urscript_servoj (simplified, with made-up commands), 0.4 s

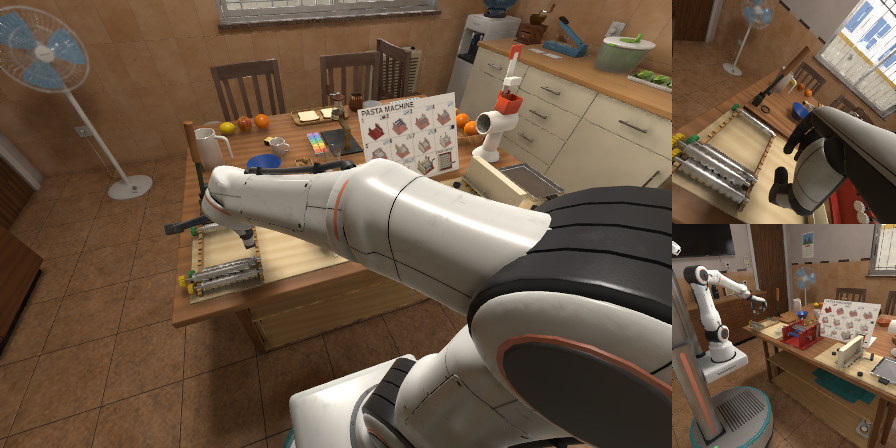R joints -30 -11 127 -52 35 51, 536 201 163, 13 -1 -99, 99 2 13, 14, tips 24 41 154, 24 91 156, 9 62 105, -14 57 94, -30 55 85. Torso joints 367. Base. Head -18 46. Camera 17 132 675, 66 -21 -72, -30 -95 0
servoj([-0.5214, -0.1859, 2.2160, -0.9052, 0.6138, 0.8828])
rq_move(229)
set_thumb([0.024, 0.041, 0.154])
set_index([0.024, 0.091, 0.156])
set_middle([0.009, 0.062, 0.105])
set_ring([-0.014, 0.057, 0.094])
set_little([-0.030, 0.055, 0.085])
set_torso([0.367])
set_base([0.000, 0.000, 0.0000])
set_head([-0.3083, 0.8002])

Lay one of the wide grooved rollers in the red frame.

servoj([-0.6740, 0.0149, 2.1119, -0.9620, 0.6822, 1.0502])
rq_move(230)
set_little([-0.030, 0.055, 0.084])
set_base([0.000, 0.000, 0.0002])
set_head([-0.3063, 0.8005])
